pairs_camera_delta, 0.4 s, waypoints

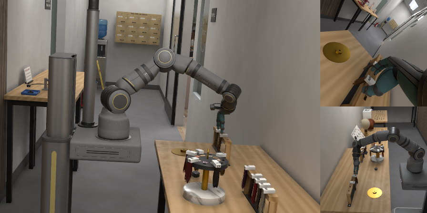R 272 101 1917, -4 97 24, -5 -25 97, 46, tips 13 10 104, 18 68 105, 3 69 105. Base. Camera 594, 8 -98 -19

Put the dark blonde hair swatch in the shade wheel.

position x=+13 y=+10 z=+21 rotation rx=+0.2 ry=-0.9 rz=-0.7 grip=+1 thumb thumb_x=+0 thumb_y=+0 thumb_z=+0 index index_x=+0 index_y=+0 index_z=+0 middle middle_x=+0 middle_y=+0 middle_z=+0 | base forward=+0 left=+0 turn_left=+0.0
